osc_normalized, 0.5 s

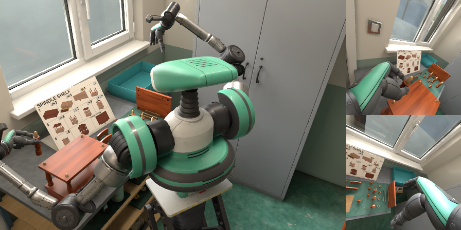R 556 -169 570, 0 0 -100, 100 0 0, 96, tips 15 -12 123, 21 106 124, 4 106 125, -13 107 122, -28 104 102. L 384 468 355, 15 -84 -52, -99 -16 -1, 5, tips 15 -33 124, 17 -64 126, 6 -43 67, -9 -40 59, -21 -39 53. Base. Camera -657 470 1112, 70 -43 -57, -50 -86 3

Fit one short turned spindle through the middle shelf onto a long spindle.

[0.000, 0.000, 0.000, 0.000, 0.000, 0.000, -1.00, 0.000, 0.000, 0.000, 0.000, 0.000, 0.000, 0.000, 0.000, 0.000, 0.000, 0.000, 0.000, 0.000, 0.000, 0.000, 0.017, -0.010, -0.191, -0.044, 0.023, 0.019, 1.00, 0.000, 0.000, 0.000, 0.000, 0.000, 0.000, 0.000, 0.000, 0.000, 0.000, 0.000, 0.000, 0.000, 0.000, 0.000, 0.000, 0.000, 0.000]
